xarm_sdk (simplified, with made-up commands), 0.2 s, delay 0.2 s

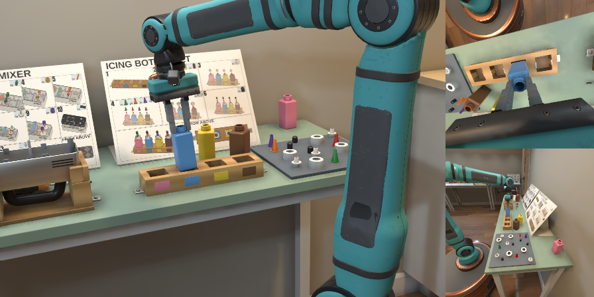R 531 44 145, -9 -5 -99, 36 93 -8, 25. Camera -494 848 506, 70 -64 -31, -68 -73 -4
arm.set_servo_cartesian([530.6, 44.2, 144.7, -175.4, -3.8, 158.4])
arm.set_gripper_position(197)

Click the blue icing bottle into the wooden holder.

arm.set_servo_cartesian([523.3, 41.6, 135.9, -178.0, -0.7, 158.5])
arm.set_gripper_position(0)
